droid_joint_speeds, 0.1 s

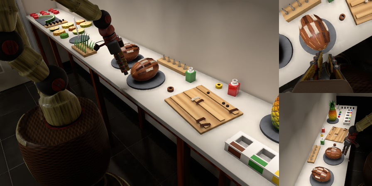R joints -18 -29 36 125 -10 36 44, 380 87 957, 24 -3 -97, -30 -95 -5, 22. Torso joints 129. Base. Camera 48 -921 1510, 30 77 -55, 90 -43 -11

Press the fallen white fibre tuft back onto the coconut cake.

[0.05, 0.16, 0.06, -0.06, 0.19, 0.11, 0.51, 0.83, 0.000, 0.000, 0.000, 0.00]
